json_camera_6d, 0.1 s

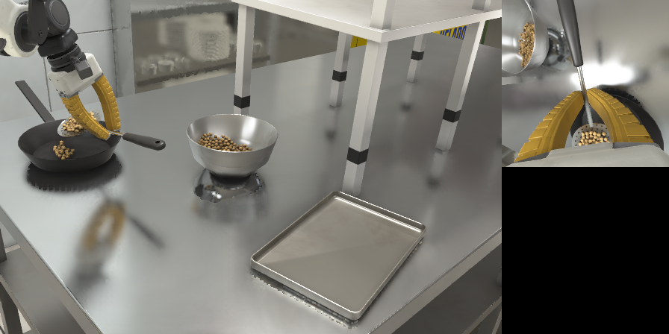R -298 -72 1064, 31 77 56, -61 61 -51, 7. Camera 544, 6 -88 -47
{"arm": {"position": [-0.298, -0.072, 1.064], "rotation": [0.731, 0.179, -0.659, -0.606, 0.613, -0.506], "gripper": 0.007}}

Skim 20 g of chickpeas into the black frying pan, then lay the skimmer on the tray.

{"arm": {"position": [-0.298, -0.067, 1.068], "rotation": [0.705, 0.165, -0.689, -0.562, 0.722, -0.403], "gripper": 0.007}}
